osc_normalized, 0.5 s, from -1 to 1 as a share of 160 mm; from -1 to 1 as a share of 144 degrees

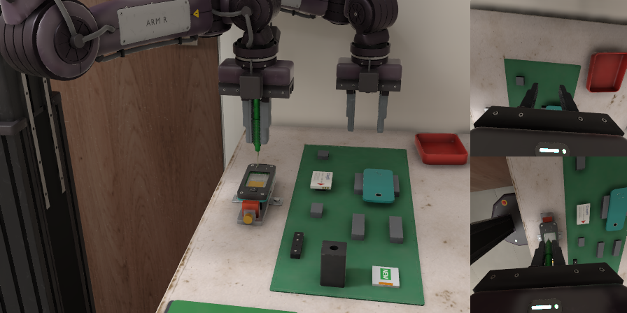R 299 46 108, 0 0 -100, 100 -4 0, 13. L 470 216 65, 0 0 -100, 100 1 0, 42. Base. Camera 464 -847 496, -20 88 -42, 98 21 -4

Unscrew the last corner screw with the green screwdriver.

[-0.083, 0.158, -0.041, -0.002, -0.001, -0.356, 0.99, 0.000, 0.000, 0.000, 0.000, 0.000, 0.000, 0.24, 0.000, 0.000, 0.000]
